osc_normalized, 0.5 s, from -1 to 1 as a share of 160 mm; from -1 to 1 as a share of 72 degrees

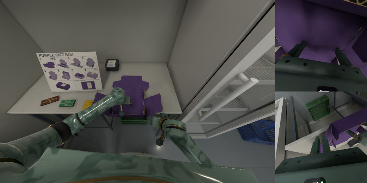R 337 -85 931, 56 21 -80, -3 97 23, 10. L 455 140 877, 36 1 -93, -4 100 0, 100. Base. Head 5 52. Camera 108 5 1466, 62 6 -78, 9 -100 0

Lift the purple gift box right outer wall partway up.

[0.377, 0.095, 0.338, -0.012, 0.126, 0.024, 0.75, 0.225, 0.016, 0.015, 0.000, 0.000, 0.000, -0.82, -0.002, 0.000, 0.000, 0.000, 0.000]
